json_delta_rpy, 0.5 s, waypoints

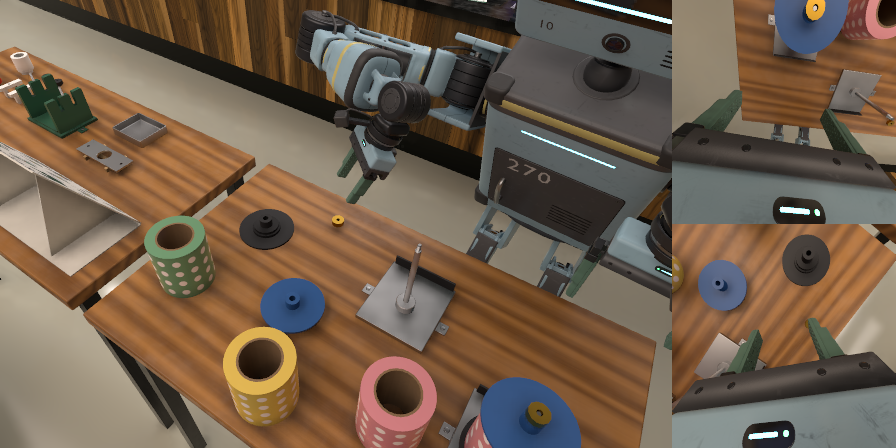R 382 -324 194, 29 -32 -90, -61 -79 9, 65. L 467 173 317, 0 0 -100, 0 -100 0, 110. Base. Camera 948 73 793, -56 -42 -72, -62 78 3

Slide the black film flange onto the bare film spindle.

{"right": {"position": {"x": 35.9, "y": -92.7, "z": -67.4}, "rotation": {"roll": -4.2, "pitch": -9.4, "yaw": -13.6}}, "left": {"position": {"x": 0.0, "y": 0.1, "z": -0.1}}}
